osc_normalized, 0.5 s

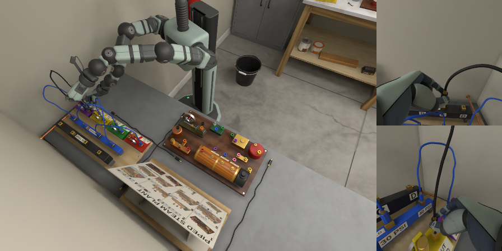R 719 -24 101, 62 40 -67, 54 -84 0, 2, tips 12 30 105, 13 51 106, 5 38 52, -8 36 47. L 758 80 328, 50 -60 -62, -76 -65 1, 3, tips 13 -28 104, 13 -50 105, 6 -38 52, -9 -36 47. Base. Camera 669 870 994, -29 -43 -86, -78 62 -5

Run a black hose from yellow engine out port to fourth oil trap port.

[-0.003, 0.001, -0.056, -0.013, 0.022, 0.000, 1.00, 0.000, 0.000, 0.000, 0.000, 0.000, 0.000, 0.000, 0.000, 0.000, 0.000, 0.000, 0.000, 0.000, 0.000, 0.000, 0.000, 0.000, 0.000, 0.99, 0.000, 0.000, 0.000, 0.000, 0.000, 0.000, 0.000, 0.000, 0.000, 0.000, 0.000, 0.000, 0.000, 0.000, 0.000]
